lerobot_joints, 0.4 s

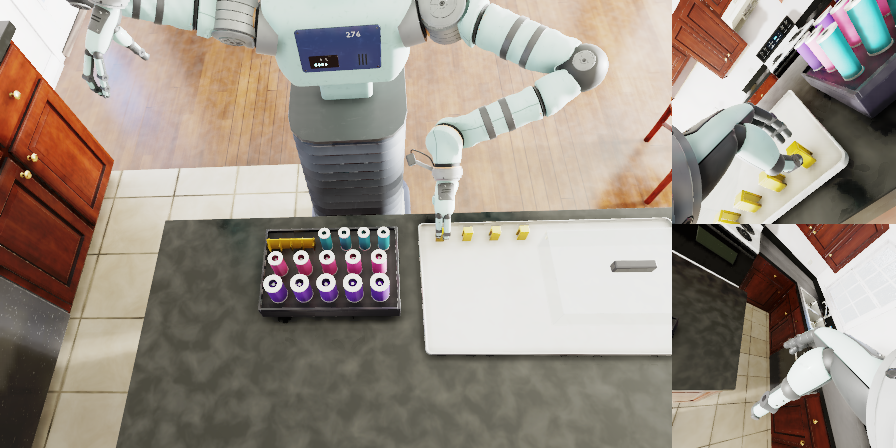R joints 150 100 -93 114 -143 149 -170, 327 -357 466, 0 0 -100, 83 -56 0, 81, tips 13 -10 103, 18 89 104, 3 90 105. L joints 69 74 -90 136 36 -82 126, 435 215 54, 26 -1 -97, -97 0 -26, 27, tips 13 -19 104, 18 -59 105, 3 -59 105. Torso joints 304. Base. Camera 952 82 1046, -47 -9 -88, -2 100 -10
{"right_j1.pos": 150.0, "right_j2.pos": 100.1, "right_j3.pos": -92.8, "right_j4.pos": 114.1, "right_j5.pos": -142.5, "right_j6.pos": 148.5, "right_j7.pos": -170.4, "right_grip.pos": 100, "right_thumb_x.pos": 12.6, "right_thumb_y.pos": -10.3, "right_thumb_z.pos": 103.3, "right_index_x.pos": 17.8, "right_index_y.pos": 89.0, "right_index_z.pos": 104.3, "right_middle_x.pos": 3.4, "right_middle_y.pos": 89.6, "right_middle_z.pos": 105.3, "left_j1.pos": 69.2, "left_j2.pos": 74.4, "left_j3.pos": -90.0, "left_j4.pos": 136.3, "left_j5.pos": 36.3, "left_j6.pos": -82.4, "left_j7.pos": 125.9, "left_grip.pos": 34, "left_thumb_x.pos": 12.9, "left_thumb_y.pos": -19.2, "left_thumb_z.pos": 104.0, "left_index_x.pos": 17.8, "left_index_y.pos": -59.0, "left_index_z.pos": 105.1, "left_middle_x.pos": 3.4, "left_middle_y.pos": -59.3, "left_middle_z.pos": 104.9, "t1.pos": 303.9, "forward.pos": 0.0, "left.pos": 0.0, "turn_left.pos": 0.0}

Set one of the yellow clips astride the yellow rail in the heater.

{"right_j1.pos": 150.0, "right_j2.pos": 100.1, "right_j3.pos": -92.8, "right_j4.pos": 114.1, "right_j5.pos": -142.5, "right_j6.pos": 148.6, "right_j7.pos": -170.4, "right_grip.pos": 100, "right_thumb_x.pos": 12.6, "right_thumb_y.pos": -10.3, "right_thumb_z.pos": 103.3, "right_index_x.pos": 17.8, "right_index_y.pos": 89.0, "right_index_z.pos": 104.3, "right_middle_x.pos": 3.4, "right_middle_y.pos": 89.6, "right_middle_z.pos": 105.3, "left_j1.pos": 66.9, "left_j2.pos": 72.8, "left_j3.pos": -90.5, "left_j4.pos": 134.6, "left_j5.pos": 33.5, "left_j6.pos": -82.3, "left_j7.pos": 126.5, "left_grip.pos": 18, "left_thumb_x.pos": 13.0, "left_thumb_y.pos": -26.5, "left_thumb_z.pos": 104.0, "left_index_x.pos": 17.8, "left_index_y.pos": -53.4, "left_index_z.pos": 105.2, "left_middle_x.pos": 3.4, "left_middle_y.pos": -54.1, "left_middle_z.pos": 105.0, "t1.pos": 303.9, "forward.pos": 0.0, "left.pos": -0.1, "turn_left.pos": 0.0}
